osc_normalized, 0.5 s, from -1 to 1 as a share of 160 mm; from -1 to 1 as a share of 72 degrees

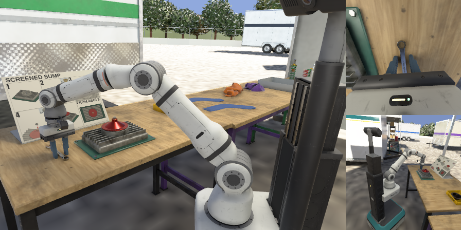R 699 -103 12, 0 0 -100, 62 78 0, 30. Base. Camera 213 685 461, 7 -94 -32, -100 -8 3

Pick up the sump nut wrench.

[0.000, 0.000, 0.000, 0.000, 0.000, 0.000, 1.00, 0.000, 0.000, 0.000]
